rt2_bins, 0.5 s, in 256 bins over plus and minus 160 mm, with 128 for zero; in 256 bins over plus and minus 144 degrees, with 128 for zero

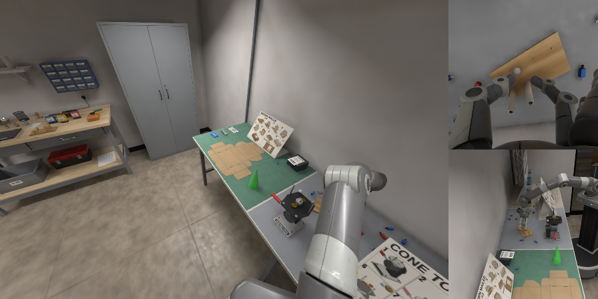R 668 -335 86, 3 3 -100, 80 59 4, 28, tips 0 -27 175, 30 124 157, 0 25 178, -30 124 157. Base. Camera 22 181 903, 75 22 -62, 28 -96 0

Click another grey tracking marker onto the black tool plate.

0 121 122 115 128 128 127 209 128 128 128 128 128 128 128 128 128 128 128 128 128 128 128
